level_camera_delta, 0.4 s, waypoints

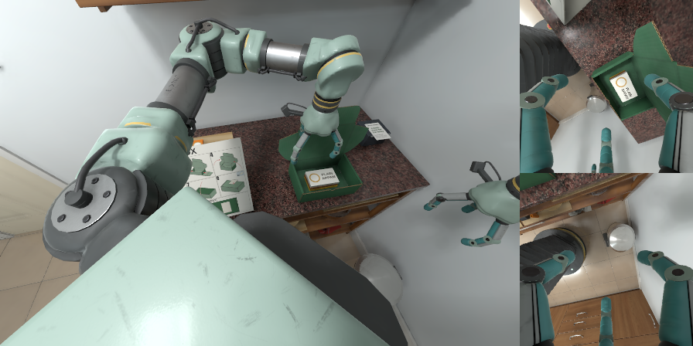R 525 457 164, 0 100 0, 83 0 -56, 101, tips 0 -59 147, 51 29 147, -51 29 146. L 152 396 362, 1 100 0, -19 0 98, 121, tips 0 68 147, 59 -35 147, -59 -34 146. Base. Head 37 55. Camera 1485, 0 82 57, 100 0 0

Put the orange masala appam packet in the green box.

R499500501500500500501i500500500m500500500 L381492619500499501501t500501500i500499499m500499500 B500500500
